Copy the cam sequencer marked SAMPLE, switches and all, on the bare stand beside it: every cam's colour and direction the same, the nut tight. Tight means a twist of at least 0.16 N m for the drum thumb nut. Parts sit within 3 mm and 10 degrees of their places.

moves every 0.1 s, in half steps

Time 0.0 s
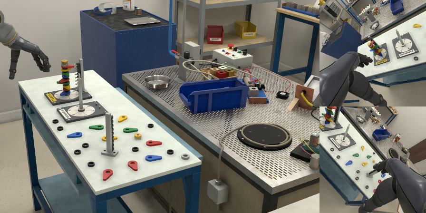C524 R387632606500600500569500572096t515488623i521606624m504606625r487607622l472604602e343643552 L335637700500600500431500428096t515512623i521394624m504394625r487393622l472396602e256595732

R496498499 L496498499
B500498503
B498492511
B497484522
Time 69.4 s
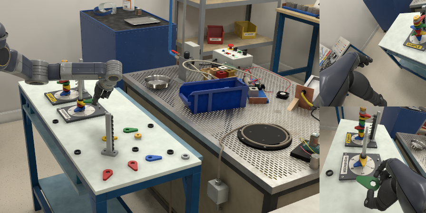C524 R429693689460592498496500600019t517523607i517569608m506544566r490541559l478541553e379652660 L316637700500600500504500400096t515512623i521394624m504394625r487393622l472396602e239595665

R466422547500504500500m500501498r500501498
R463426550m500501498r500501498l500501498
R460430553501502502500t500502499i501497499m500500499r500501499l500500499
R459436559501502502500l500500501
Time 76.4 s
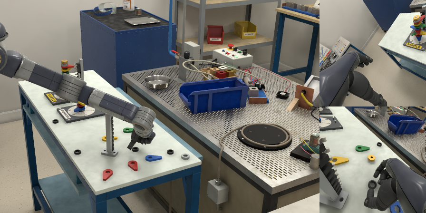C524 R475715630463591516540500592019t517523607i517570608m506544574r490540566l479539559e419654624 L316637700500600500504500400096t515512623i521394624m504394625r487393622l472396602e239595665

R505532512
R504532509
R503524505
R500514500
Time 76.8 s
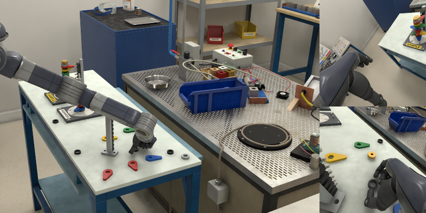C524 R476722632462591516540500592019t517523607i517570608m506544574r490540566l479539559e419655621 L316637700500600500504500400096t515512623i521394624m504394625r487393622l472396602e239595665

R498508499t500504500i500496500
Rt501505500i501495500
R499502498
Ri500495500
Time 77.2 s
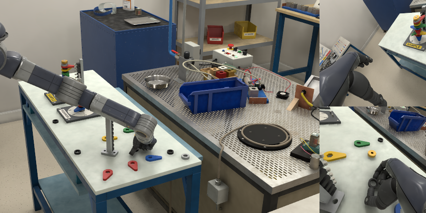C524 R476723632463591516540500592013t518527606i518566608m506544574r490540566l479539559e419655620 L316637700500600500504500400096t515512623i521394624m504394625r487393622l472396602e239595665

Rt499498500i499499500
Rt499500499i500498499m500500499r500500499l500500499
Rt499501499i500497498m500500497r500500497l500500497
R497498497t500503499i501496499
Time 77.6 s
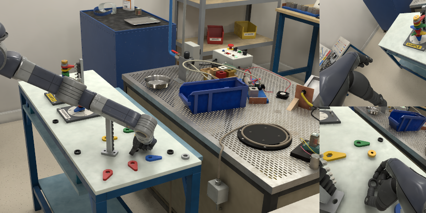C524 R476723632463591516540500592012t517527606i518564607m506544572r490540564l479539558e419655620 L316637700500600500504500400096t515512623i521394624m504394625r487393622l472396602e239595665

R496488499m500500497r500500497
R496474499m500500497r500500497l501500498
R498450501t500501500i500498499m500500497l500501498
R492430506500502500500m500500497r500501498
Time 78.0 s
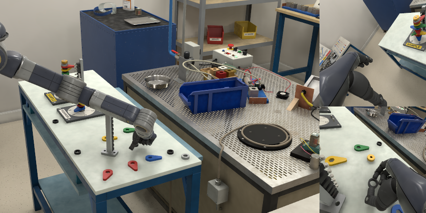C524 R476715633463591516540500592011t518528606i518565608m506544569r490540561l479540555e419654623 L316637700500600500504500400096t515512623i521394624m504394625r487393622l472396602e239595665

R486414513500506500500e487480555
R480404521499510502500e483476562
R473402532499516502500e471478567
R464408540499520502500t500501499i501496499r500501499e460482572
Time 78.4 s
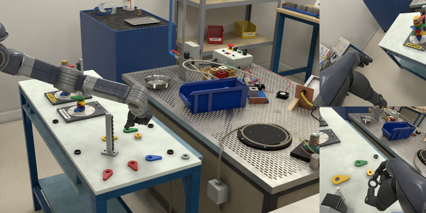C524 R472695639465592519549500587011t518528606i518565608m506544567r490541560l479540555e414650637 L316637700500600500504500400096t515512623i521394624m504394625r487393622l472396602e239595665

R457418550502522501500t500503499l500500499e451482574
R451426557501522502500i501495499m500501499r500501498l500501499
R448434562499522502500m500501498l500501498
R444444568499522502500
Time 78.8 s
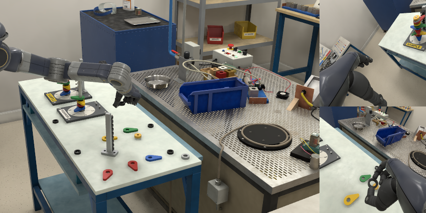C524 R461680652469592525563500577011t518528607i518564608m506545566r490542559l478541553e401647653 L316637700500600500504500400096t515512623i521394624m504394625r487393622l472396602e239595665

R441452571500522500500m500500498r499501499e412486563
R438458574500522500500e404484556
R436466576502522501500e396488546
R435472578502522501500e390492536
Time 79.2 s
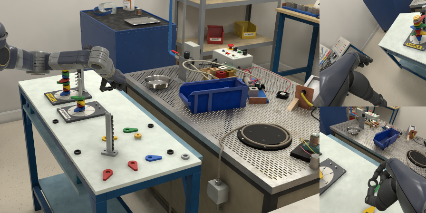C524 R448672670474591531576500565011t518528607i518564608m506544565r490542558l478541553e380644665 L316637700500600500504500400096t515512623i521394624m504394625r487393622l472396602e239595665

R435476578499522502500e385494526
R435480580499522502500e382496513
R435484580500522500500e379498502
R435488580500522500500e380500492
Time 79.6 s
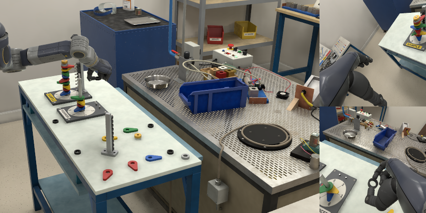C524 R434668688479591535586501551011t518528607i518564608m506544564r490542558l478541553e355643668 L316637700500600500504500400096t515512623i521394624m504394625r487393622l472396602e239595665

R432492581500524500500t500502499e385500481
R432496581501526498500t500503499i500495498e394500471
R432502581501528498500e402500465
R435506580500530500500t500502499
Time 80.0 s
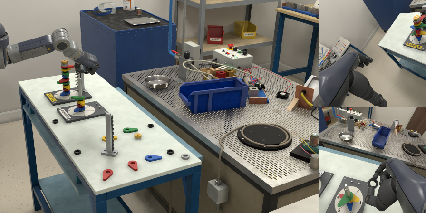C524 R420668706486591538594500533011t517528607i517564608m506544564r490542558l478541553e332643662 L316637700500600500504500400096t515512623i521394624m504394625r487393622l472396602e239595665

R444510570500530500500
R456512554500528500500t500503498
R470516535500524500500
R482516522502518501500r500500499
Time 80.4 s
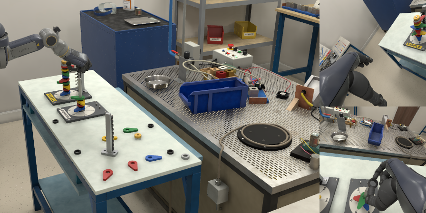C524 R411672717494592540599500514011t518528607i517564608m506544564r490542558l478541553e321643656 L316637700500600500504500400096t515512623i521394624m504394625r487393622l472396602e239595665

R492510508t500502499
R498502499500502500500t500501499i501496498m500500501r500500501
Rm500500502r500499502l501499501
R499498498m500500503l501499502
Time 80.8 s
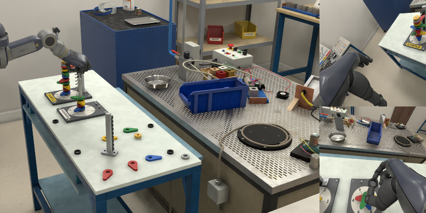C524 R411672718495591540599500512011t518528607i518564608m506544566r490542559l479541553e320643655 L316637700500600500504500400096t515512623i521394624m504394625r487393622l472396602e239595665

hold
hold
hold
R499500496
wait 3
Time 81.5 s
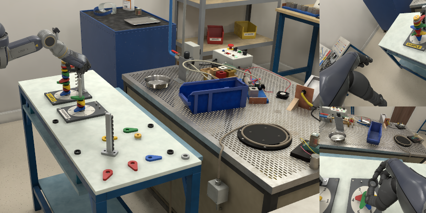C524 R411673717495591540599500512011t518528607i518564608m506544567r490541560l479540554e320644655 L316637700500600500504500400096t515512623i521394624m504394625r487393622l472396602e239595665

R501510498
R501522498
R501526498
R501524496e499506496
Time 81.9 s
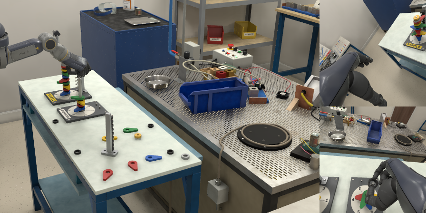C524 R411677718495591540599500512011t518528607i518564608m506544567r490541560l479540554e321646654 L316637700500600500504500400096t515512623i521394624m504394625r487393622l472396602e239595665

R501520498
R499516498
R499520498
R499524498
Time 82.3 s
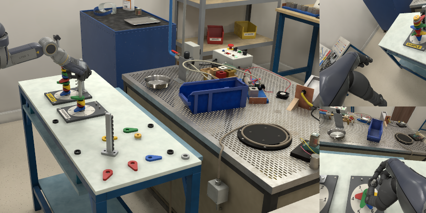C524 R411681717495591540599500512011t518528607i518564608m506544567r490541560l479540554e321647653 L316637700500600500504500400096t515512623i521394624m504394625r487393622l472396602e239595665

R501530498
R501534498
R499542498
R499548498
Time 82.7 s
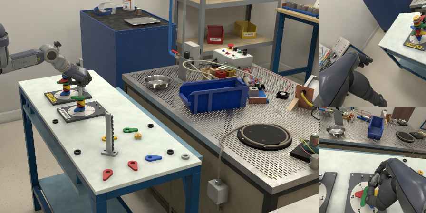C524 R411689718495591540599500512011t518528606i518564608m506544567r490541560l479540554e321652651 L316637700500600500504500400096t515512623i521394624m504394625r487393622l472396602e239595665

R501550498
R501548498
R499540498e504512493
R499532498
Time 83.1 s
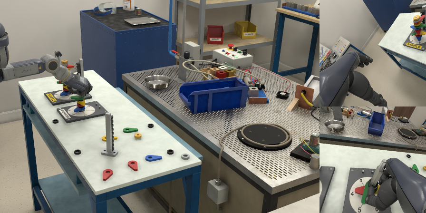C524 R411700717495591540599500512011t518528606i518564608m506544567r490541560l479540554e322656648 L316637700500600500504500400096t515512623i521394624m504394625r487393622l472396602e239595665

R499520498
R501510498
hold
R499500498
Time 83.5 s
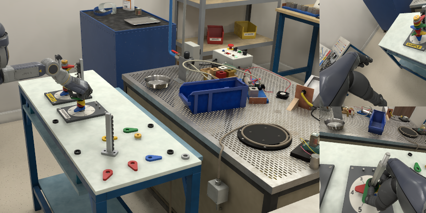C524 R411703717495591540599500512011t518528606i518564608m506544567r490541560l479540554e323657648 L316637699500600500504500400096t515512623i521394624m504394625r487393622l472396602e239595665

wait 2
Ri500498499
R501502498t499500500i500499500
R501500498t500499500i500501500
R501498496
R502492484t500498500i500502500
R505484466t500496501i500503500
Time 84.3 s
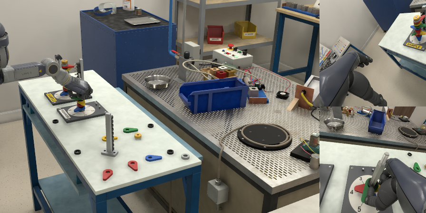C524 R411702716495591540599500512013t518527606i518566608m506544567r490541560l479540554e323657647 L316637700500600500504500400096t515512623i521394624m504394625r487393622l472396602e239595665

R509474446t499490501i499511500m500500502r500500502l500500502
R513466429t498491501m500499504r500500503l500499503
R519460414500502500500t498494499m500499505r500501503l500499504e493506488
R524456405500504500500t499498499i499502499m500499504r500500502e496506493
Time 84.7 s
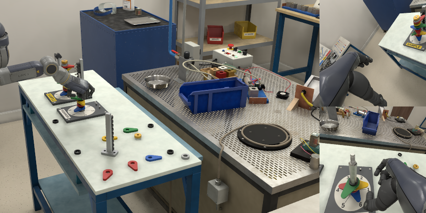C524 R414696702496591541599500511028t516517607i517576608m506543571r490541562l478539557e320659644 L316637699500600500504500400096t515512623i521394624m504394625r487393622l472396602e239595665

R527456402500504500500m500500503r500500502e504508495
R528460400500506500500l501500501
R530460398499508502500r500500502
R532462399499508502500r500499501
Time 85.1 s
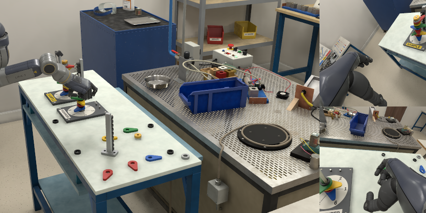C524 R421686680497591541600500507028t516517607i516576607m506543574r490541564l479539559e322662643 L316637700500600500504500400096t515512623i521394624m504394625r487393622l472396602e239595665

R532466399500506500500r500499501l500500501
R532470399498506499500r500499501
R532472397500506500500
R533474395500506500500e576514527
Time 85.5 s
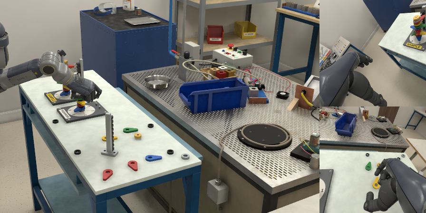C524 R428680659499591541600500502028t516517607i516576607m506543574r490540566l479539560e333666646 L316637700500600500504500400096t515512623i521394624m504394625r487393622l472396602e239595665

R535480396500506500500e588512526
R535484396500506500500
R535490394500508500500
R535494394499508502500
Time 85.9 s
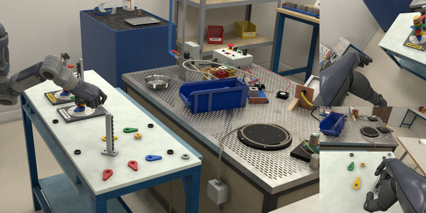C524 R436676636502591541600500497028t516517607i516576607m506543574r490540566l479539560e354669650 L316637700500600500504500400096t515512623i521394624m504394625r487393622l472396602e239595665

R535504394499508502500
R535512396500508500500e600508476
R532524397501508498500e583508469
R531536401501508498500e567510460
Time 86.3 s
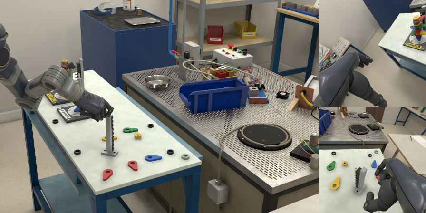C524 R444679614503591540600500492028t516517607i516576607m506543574r490540566l479539560e377672645 L316637700500600500504500400096t515512623i521394624m504394625r487393622l472396602e239596665

R529552408500508500500e544514460
R527566418500510500500e524516465
R520582433500510500500e501516473
R514592448498508499500e486516482
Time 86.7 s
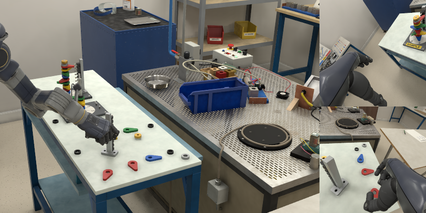C524 R450694596505591541599501486028t516517607i516576607m506543574r490540566l479539560e384675636 L316637699500600500504500400096t515512623i521394624m504394625r487393622l472396602e239595665

R510592465499506498500e480514490
R506584479e478510496
R501566488498504499500
R500548494
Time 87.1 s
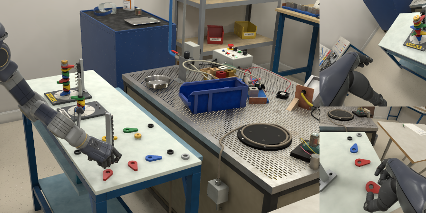C524 R452712591507591540598500483028t516517607i516576607m506543574r490540566l479539560e380677634 L316637700500600500504500400096t515512623i521394624m504394625r487393622l472396602e239595665

R499526498
hold
hold
hold
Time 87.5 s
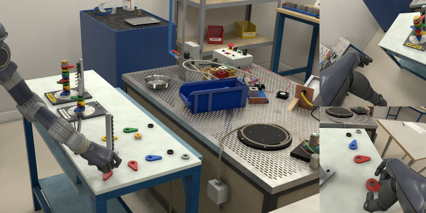C524 R452715591507592540598500482028t516517607i516576607m506543574r490540566l479539560e379678634 L316637700500600500504500400096t515512623i521394624m504394625r487393622l472396602e239595665

R507514498
R514530495
R509530496
R503524497
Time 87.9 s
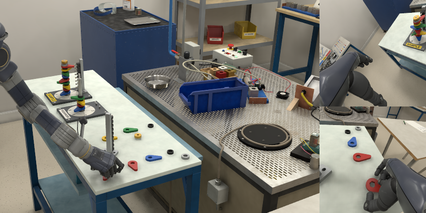C524 R454721591507592540598500482028t516517607i516576607m506543574r490540566l479539560e379678633 L316637700500600500504500400096t515512623i521394624m504394625r487393622l472396602e239595665

R501516498
R499508498t500504500i500496501
R499502498t501505500
R499502498i501495500
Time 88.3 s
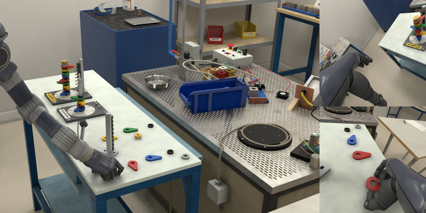C524 R454723590507592540598500482023t516521607i516573608m506543574r490540566l479539560e379678633 L316637700500600500504500400096t515512623i521394624m504394625r487393622l472396602e239595665

Rt501503500i501495500
Rt500502500i501495500
Ri500498500
Rt499499499i500499499l500500499
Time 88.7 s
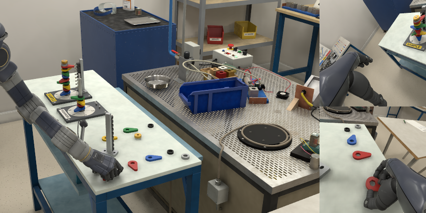C524 R454723590507592540598500482020t517522607i517570608m506543574r490540566l479539560e379678633 L316637700500600500504500400096t515512623i521394624m504394625r487393622l472396602e239595665

R498498499t499502499i500496498m500500497r500500497l500500498
R498488499t500504499i501495498l501500497
R498474499t500502500i500498499m500500497r500500497
R498452501t500502500i500497500m500500497r500500497l501501497e512492509
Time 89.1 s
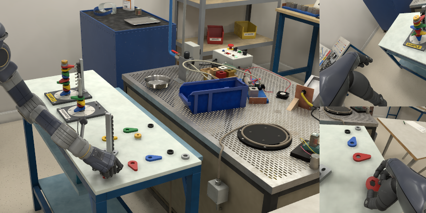C524 R454719591507592540598500482019t517522606i517569607m506544571r490540563l479539557e379678633 L316637700500600500504500400096t515512623i521394624m504394625r487393622l472396602e239595665

R496432507t500502499m500500497
R493414519502502501500m500500497r500500497l500500498
R488404530502504501500i501496499m500500497r500501498l500501498
R484404543500504500500t501503499i501495498m500500497r500501498e498474539
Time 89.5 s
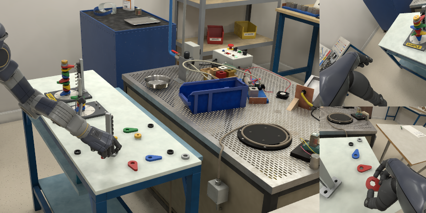C524 R452700596508592539598500480019t517523606i517570608m506544567r490541560l479540554e381675637 L316637700500600500504500400096t515512623i521394624m504394625r487393622l472396602e239595665

R479412552500506500500i501494498m500500497r500501498l500501498e489470547
R477420562502506501500t500504499i501493498r500501498l500501498
R475426570502506501500t500505498m500501498r500501498
R472432577500506500500t500506498i501493497r500501498l500501498
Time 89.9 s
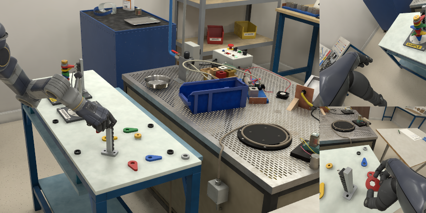C524 R448683611510591539597500475019t517523607i517569608m506544564r490542557l478541552e375669648 L316637700500600500504500400096t515512623i521394624m504394625r487393622l472396602e239595665

R470440581500506500500m500501498
R468448585502506501500r499501499e417462546
R467454589502506501500e407460537
R466460592500506500500e398464524
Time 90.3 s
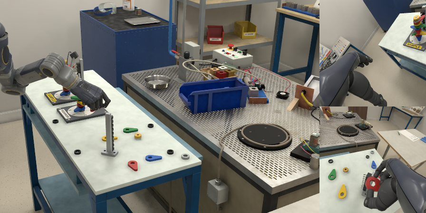C524 R441672630512591539595500470019t517523607i517569608m506545563r490543556l478542551e358661657 L316637700500600500504500400096t515512623i521394624m504394625r487393622l472396602e239595665

R468466593500506500500e395468511
R468472595500506500500
R465476596500506500500
R465480596500506500500
